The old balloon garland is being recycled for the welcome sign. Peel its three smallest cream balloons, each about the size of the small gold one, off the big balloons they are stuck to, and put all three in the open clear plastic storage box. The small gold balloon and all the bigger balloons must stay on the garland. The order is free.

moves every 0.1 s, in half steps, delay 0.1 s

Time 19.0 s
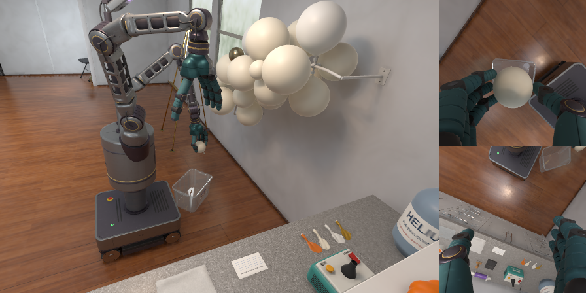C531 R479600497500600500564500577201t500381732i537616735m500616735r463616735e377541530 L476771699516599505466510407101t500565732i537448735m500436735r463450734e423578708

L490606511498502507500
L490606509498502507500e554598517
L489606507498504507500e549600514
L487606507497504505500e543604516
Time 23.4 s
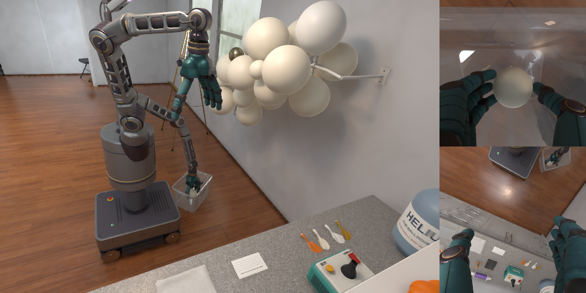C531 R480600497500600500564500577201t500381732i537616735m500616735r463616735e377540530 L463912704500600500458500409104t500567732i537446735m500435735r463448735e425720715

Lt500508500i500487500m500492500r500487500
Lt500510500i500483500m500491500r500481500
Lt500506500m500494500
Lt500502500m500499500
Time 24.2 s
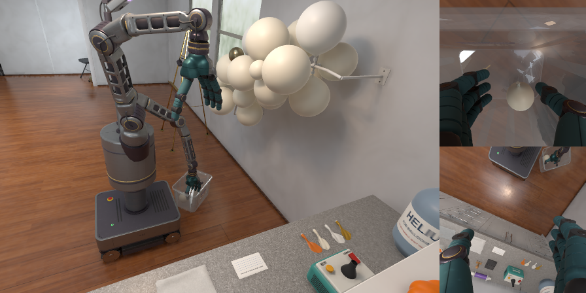C531 R479600497500600500564500577201t500381732i537616735m500616735r463616735e377540530 L463912704500600500458500409119t500575732i537428735m500428734r463428735e426720714

hold
hold
L501498498
L503498497
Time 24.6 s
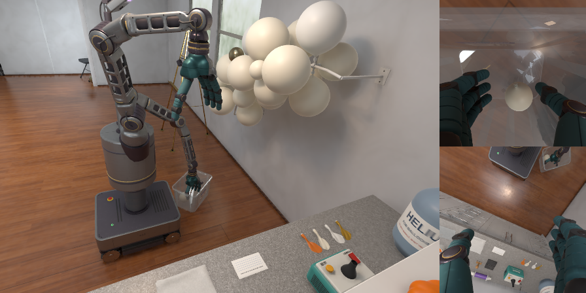C531 R479600497500600500564500577201t500381732i537616735m500616735r463616735e377540530 L463912704500600500458500409118t500575732i537428735m500428734r463428735e426720714

hold
hold
hold
L498482500t500505500i500495500m500495500r500495500
L498466500i500494500m500494500r500494500
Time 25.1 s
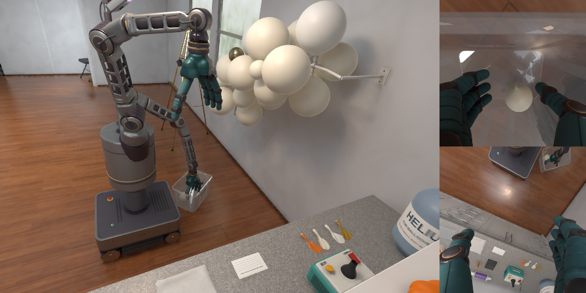C531 R479600497500600500564500577201t500381732i537616735m500616735r463616735e377540530 L463912704500600500458500409119t500575732i537428735m500428734r463428735e426719714

L502442501t500505500
L500422500e543418516
L500400500e553396513
L497388497e555384504
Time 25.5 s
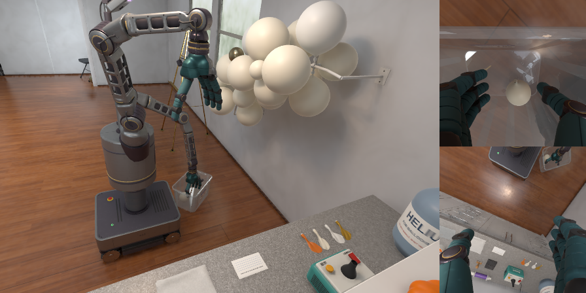C531 R480600497500600500564500577201t500381732i537616735m500616735r463616735e377540530 L463902704502600501458501409128t500580732i537423735m500423734r463423735e435707714

L497382497e545380507
L493380498499500504500e513390544
L490380502e493392568
L487380505499496502500e495392553
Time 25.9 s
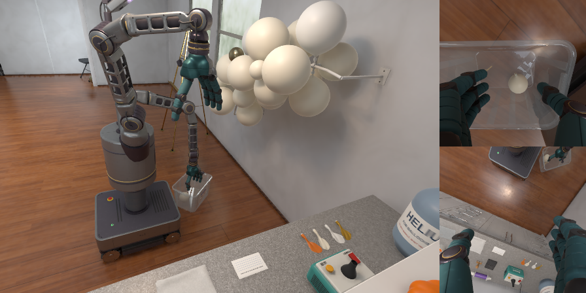C531 R480600497500600500564500577201t500381732i537616735m500616735r463616735e377540530 L465878704502600501458502409129t500580732i537423735m500423734r463423735e445682715

L484382508497494503500e495390538
L482384511e498392523
Re504500501 L482386519497494503500e497390513
L481390521497492503500
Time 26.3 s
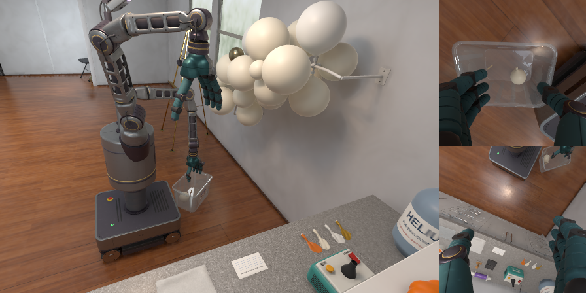C531 R479600497500600500564500577201t500381732i537616735m500616735r463616735e377540530 L464853707503600501461502408129t500580732i537423735m500423734r463423735e441659728

L482388525499492502500
L483388529499492502500e487388499
L483390529498492500500e481390499
L486390533500492498500e475392498
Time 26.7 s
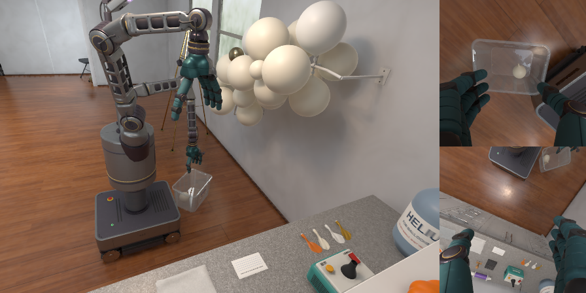C531 R479600497500600500564500577201t500381732i537616735m500616735r463616735e377540530 L462830712504600501466503406129t500580732i537423735m500423734r463423735e436636734

L484390533500492498500
L484390535500492498500
L486390535499494496500e462394487
L488392534501494496500e458396482
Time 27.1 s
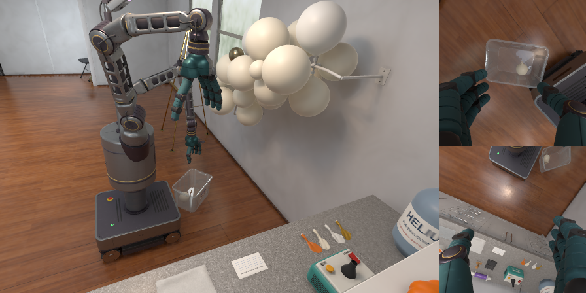C531 R479600497500600500564500577201t500381732i537616735m500616735r463616735e377540530 L460807720508600502472504404129t500580732i537423735m500423734r463423735e426614737

L488392534501492496500e454400481
L488392534500490494500e449402478
L491390535502492491500e443404478
L491392535502492491500e437408473
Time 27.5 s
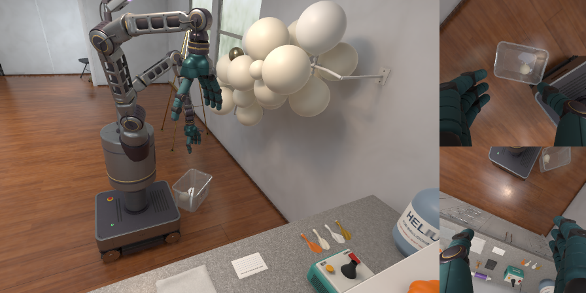C531 R480600497500600500564500577201t500381732i537616735m500616735r463616735e377540530 L459784727514599504478507403129t500580732i537423735m500423734r463423735e413592736

L491392535502492491500e433412472
L492392533501492489500e428416469
L496390532501492487500e422420470
L496390534503490487500
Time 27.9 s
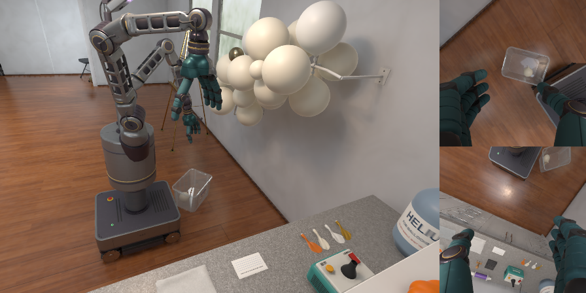C531 R479600497500600500564500577201t500381732i537616735m500616735r463616735e377540530 L458760734522597506484510402129t500580732i537423735m500423734r463423735e397573731

L496390534502490485500
L498392532502492483500
L500390533502492483500
L502390531501492481500
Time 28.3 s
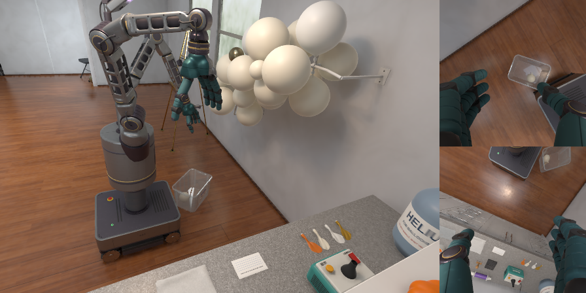C531 R479600497499600500564500577201t500381732i537616735m500616735r463616735e378540530 L458737741532594509492513401129t500580732i537423735m500423734r463423735e377558725

L504390530503492479500
L504390530503492479500
L505388528502492477500
L507392529502492477500
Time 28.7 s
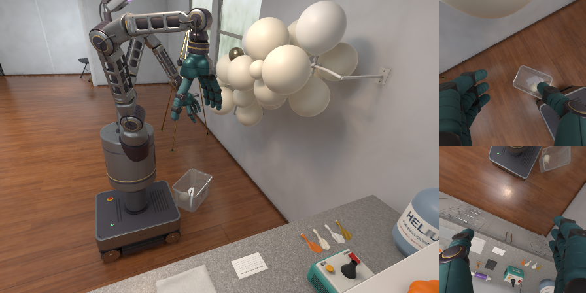C531 R479600497500600500564500577201t500381732i537616735m500616735r463616735e378540530 L460714747545588514500515401129t500580732i537423735m500423734r463423735e356548719

L507416521501494481500
L506444515501496487500
L503458514501498489500
L503458514501498489500
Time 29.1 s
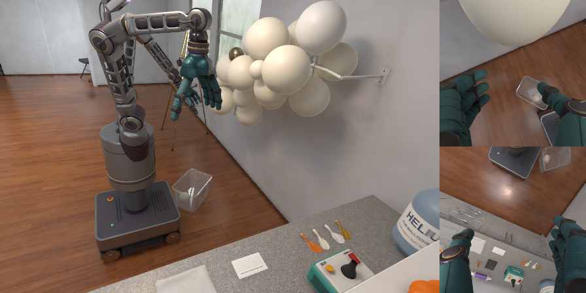C531 R479600497500600500564500577201t500381732i537616735m500616735r463616735e378540530 L461697751555582517507516402129t500580732i537423735m500423734r463423735e342544712

L501458510499498490500
L500460508499498490500
L502462508499498490500e476498494
L504466507500498492500
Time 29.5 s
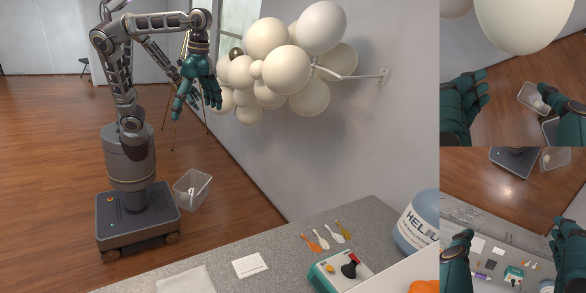C531 R479600497500600500564500577201t500381732i537616735m500616735r463616735e378540530 L463689753561577519510516402129t500580732i537423735m500423734r463423735e337543709

L503464512500498492500
L504460509501498489500
L501464506500500492500
L501468504500500492500
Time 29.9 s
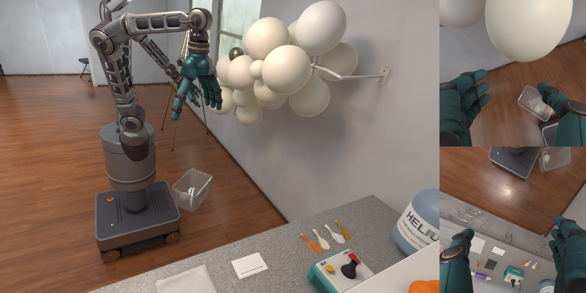C531 R479600497500600500564500577201t500381732i537616735m500616735r463616735e378540530 L464683755564574520512516402129t500580732i537423735m500423734r463423735e333542706

L502468508500498492500
L507452511500498485500
L513420517502496477500
L518396520502494468500e478486454
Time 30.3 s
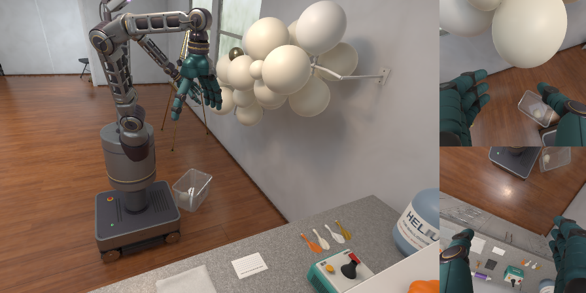C531 R480600497500600500564500577201t500381732i537616735m500616735r463616735e378540530 L465676756569569521514516402129t500580732i537423735m500423734r463423735e331541703

L524390521502494467500e484490461
L531390525503494462500
L538394525502496460500
L536412526503496462500
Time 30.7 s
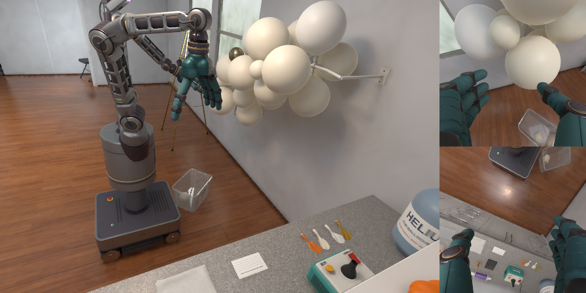C531 R479600497500600500564500577201t500381732i537616735m500616735r463616735e378540530 L471654760582551525522513403129t500580732i537423735m500423734r463423735e326538695

L535424524504496466500
L529442517503498472500
L521462511501498479500
L512478507500498485500
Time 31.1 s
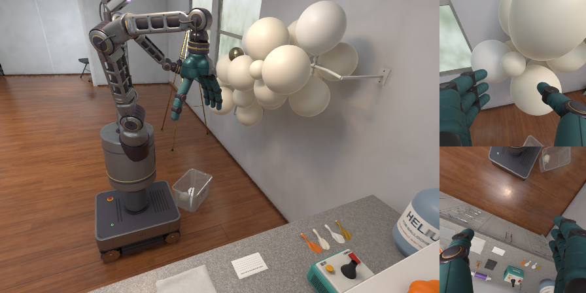C531 R480600497500600500564500577201t500381732i537616735m500616735r463616735e378540530 L480637765591531528527509404129t500580732i537423735m500423734r463423735e327539697

hold
hold
hold
hold
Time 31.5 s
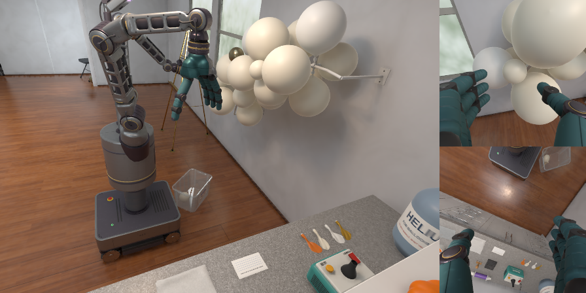C531 R479600497500600500564500577201t500381732i537616735m500616735r463616735e378540530 L482634766592526529528507404129t500580732i537423735m500423734r463423735e328539699

hold
hold
hold
L504500501
L515504502
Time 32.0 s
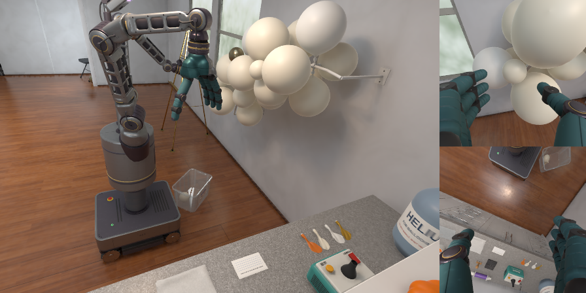C531 R479600497500600500564500577201t500381732i537616735m500616735r463616735e378540530 L482635766592526529528507404129t500580732i537423735m500423734r463423735e329539699

L530506505
L543508506
L552510509502500500500
L557512512
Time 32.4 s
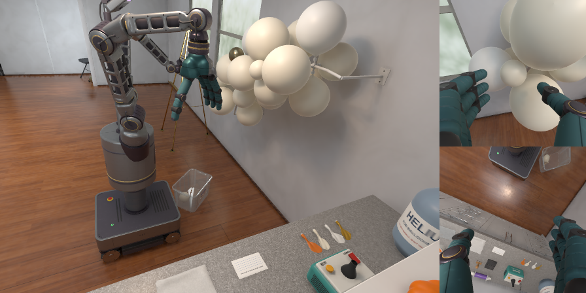C531 R479600497500600500564500577201t500381732i537616735m500616735r463616735e378540530 L490637767592526529528507404129t500580732i537423735m500423734r463423735e332541705

L555512515
L551510514500498498500
L543508514
L538506511
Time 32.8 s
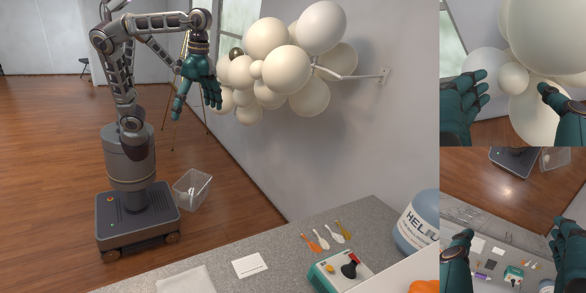C531 R480600497500600500564500577201t500381732i537616735m500616735r463616735e378540530 L502640770592525529528508404129t500580732i537423735m500423734r463423735e340546716

L532506512
L530504511t500495500i500503500m500503500r500503500
L523502509t500493500i500505500m500506500r500505500
L518502506t500494500
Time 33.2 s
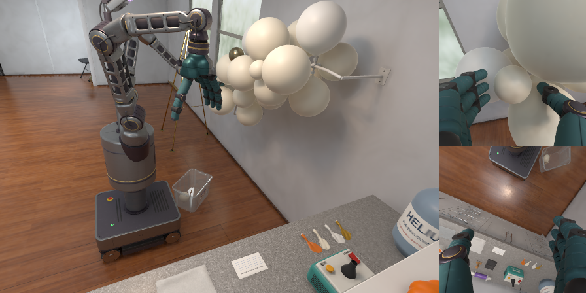C531 R479600497500600500564500577201t500381732i537616735m500616735r463616735e377540530 L509642772592525529528508404126t500578732i537424735m500424734r463424735e346549722

L512500505t500497500i500505500m500506500r500505500
L507498504i500505500m500505500r500505500
Li500505500m500505500r500505500
Lt500496500i500505500m500505500r500505500
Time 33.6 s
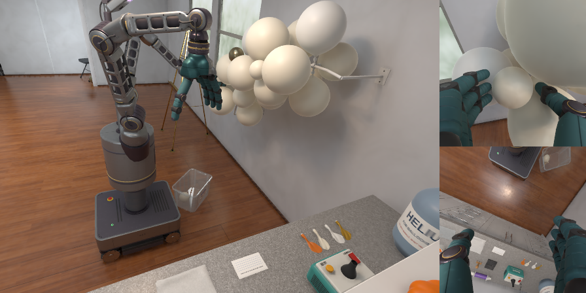C531 R479600497500600500564500577201t500381732i537616735m500616735r463616735e377540530 L512643773592525529528508404114t500574732i537431735m500432734r463431735e348551724

Li500505500m500505500r500505500
Lt500495500i500505500m500505500r500505500
Lt500495500i500505500m500505500r500505500
Lt500495500i500505500m500500501r500505500
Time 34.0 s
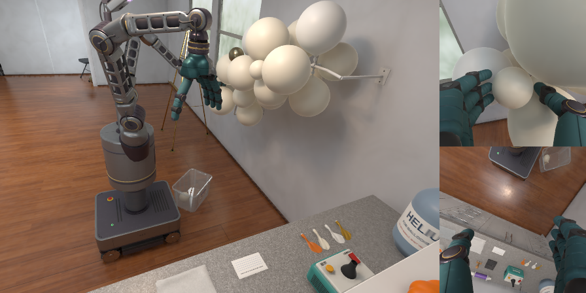C531 R479600497500600500564500577201t500381732i537616735m500616735r463616735e377540530 L512643773592525530528508404107t500570732i537436735m500435734r463435735e348551724

Lt500495500i500505500m500499500r500505500
L496496499t500495500i500505500r500505500
Lt500501500i500505500r500505500
Li500505500r500505500
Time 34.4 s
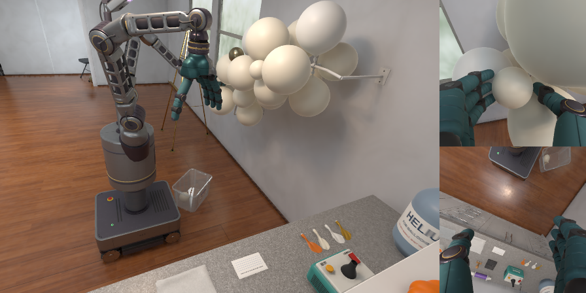C531 R479600497500600500564500577201t500381732i537616735m500616735r463616735e378540530 L512643773592525530528508404104t500566732i537441735m500434735r463441735e348551724

Li500505500r500505500
L496496501i500505500r500505500
Li500505500r500505500
L496496501i500499500r500505500
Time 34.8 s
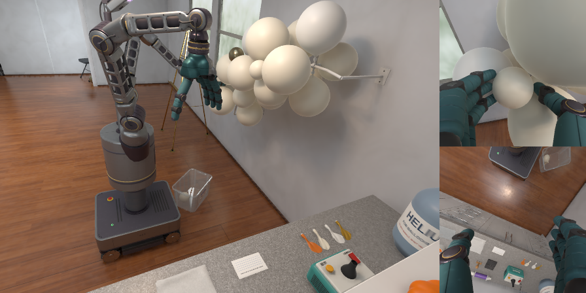C531 R479600497500600500564500577201t500381732i537616735m500616735r463616735e378540530 L512642774592525530528508404106t500568732i537446735m500434734r463447735e348551724

Li500499500r500505500
Lr500505500
Lt500498500i500502500m500501500r500501500
Lt500495500i500503500m500502500
hold
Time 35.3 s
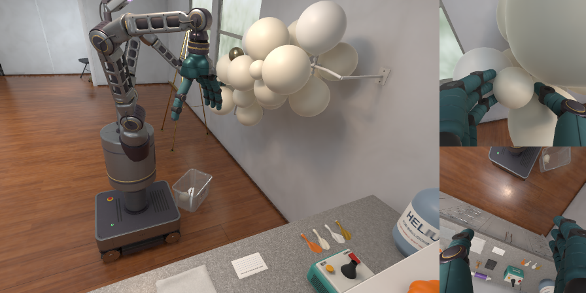C531 R479600497500600500564500577201t500381732i537616735m500616735r463616735e378540530 L512642774592525529528508404106t500569732i537446735m500434734r463451735e348550724

Lm500502500r500502499
Li500503499m500502500r500503499
L496494501
hold
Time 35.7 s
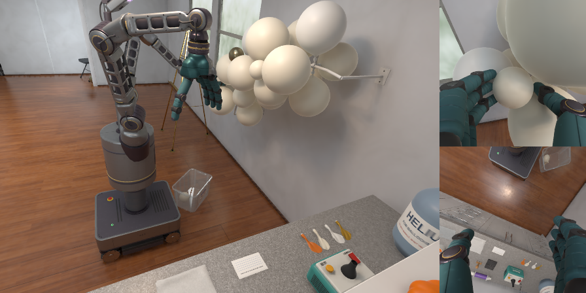C531 R479600497500600500564500577201t500381732i537616735m500616735r463616735e378540530 L512642774592525530528508404103t500567732i537447735m500436734r463450735e348550724

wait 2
Lt500495500i500503500r500503500
L496496499m500502500
L492494500t500494500r500504500
L485494500i500504500
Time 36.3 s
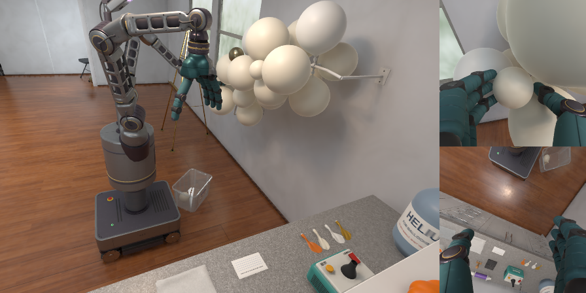C531 R479600497500600500564500577201t500381732i537616735m500616735r463616735e378540530 L511642774592525530528508404102t500567732i537447735m500437734r463450735e348550724

L479492497m500502500
L474490494
L463486491
L451486486
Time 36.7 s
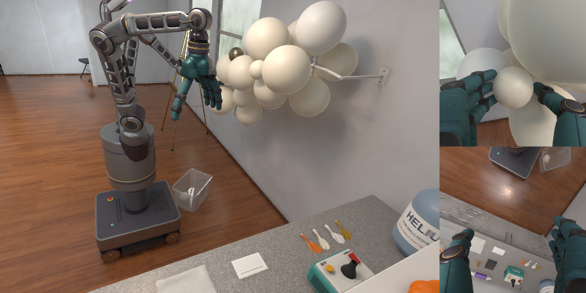C531 R479600497500600500564500577201t500381732i537616735m500616735r463616735e378540530 L508641773592525530529508404101t500566732i537448735m500437734r463451735e345549721

L440482482
L429482479500502502500
L417482476500502506500
L407486476500502508500
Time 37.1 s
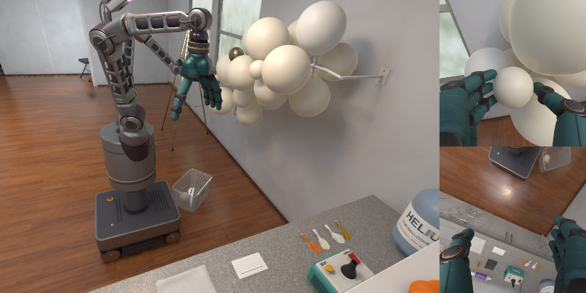C531 R479600497500600500564500577201t500381732i537616735m500616735r463616735e378540530 L496638769592525530528508404101t500566732i537448735m500437734r463451735e337544712

L401498478499502511500
L400514482499502513500
L404532490500504515500
L412550496498504517500e481492459
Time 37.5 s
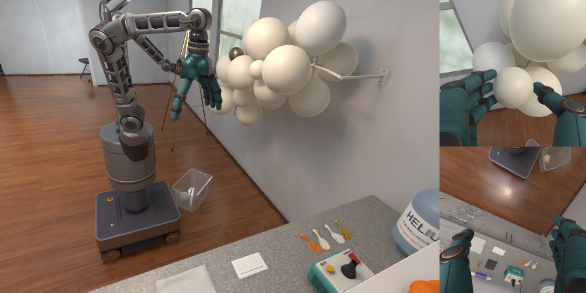C531 R479600497500600500564500577201t500381732i537616735m500616735r463616735e378540530 L476638764591531529527510404101t500566732i537448735m500437734r463451735e326538694

L425570505497504519500e497498488
L439586512497504519500e509504518
L455598516497506519500
L465604517497506519500
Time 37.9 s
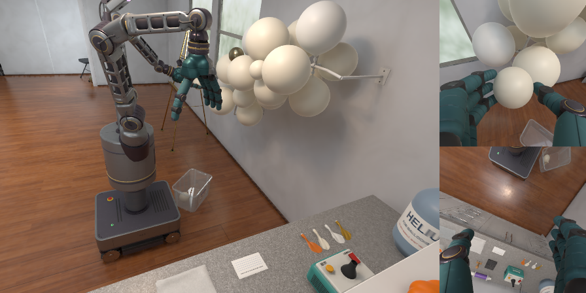C531 R479600497500600500564500577201t500381732i537616735m500616735r463616735e378540530 L460652764587542526523512403101t500566732i537448735m500437734r463451735e324538691

L477608516497504519500
L485608514496504517500
L493610512496504517500
L497610511499504519500
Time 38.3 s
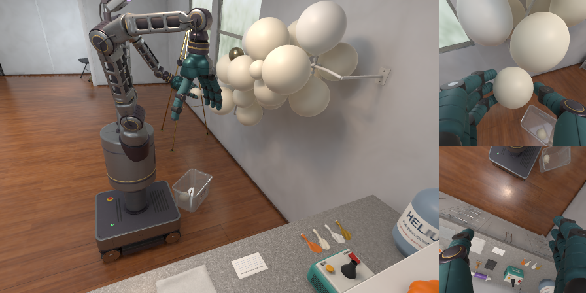C531 R479600497500600500564500577201t500381732i537616735m500616735r463616735e378540530 L455675767582553521517512402101t500566732i537448735m500437734r463451735e330542706

L502610508499504519500
L503608503499504519500
L506606500499504519500
L509606496499504519500
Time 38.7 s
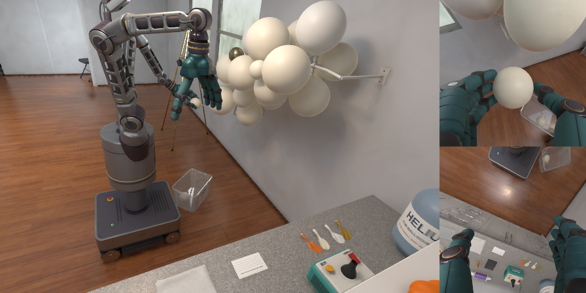C531 R479600497500600500564500577201t500381732i537616735m500616735r463616735e378540530 L456703769575564516510513401101t500566732i537448735m500437734r463451735e341554729

L511606493499506519500
L511608487499506519500
L511606485499504519500
L513604478499506519500
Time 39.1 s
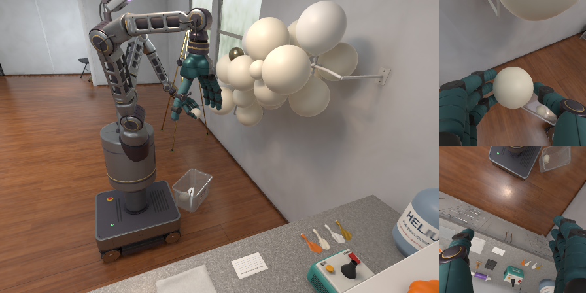C531 R479600497500600500564500577201t500381732i537616735m500616735r463616735e378540530 L458724768569572512504512401101t500566732i537448735m500437734r463451735e350562740

L512604476501506518500
L513604472501506518500
L512602468501506518500
L512602466501506518500
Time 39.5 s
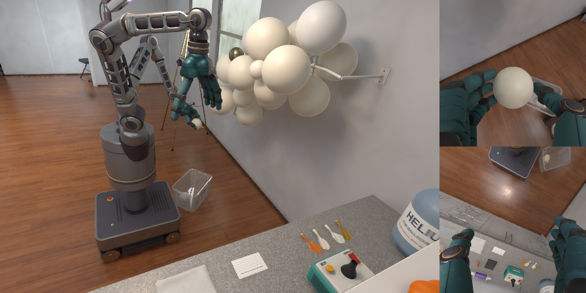C531 R479600497500600500564500577201t500381732i537616735m500616735r463616735e377540530 L461747762560580507497511401101t500566732i537448735m500437734r463451735e367575750

L510602460503506520500
L510600458503508520500
L507598457503508518500e624560474
L506600457503508518500e622562469
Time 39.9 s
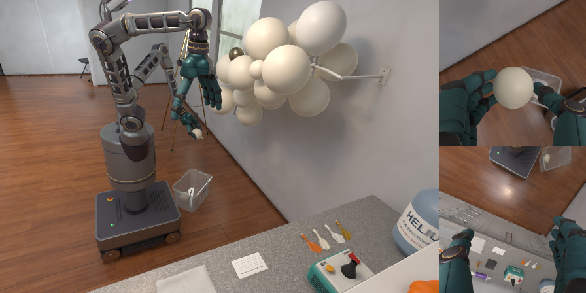C531 R479600497500600500564500577201t500381732i537616735m500616735r463616735e377540530 L463770754550587503490510401101t500566732i537448735m500437734r463451735e388588751

L505600455503508518500
L505600455503508520500
L503602456504510517500
L504602458504510517500
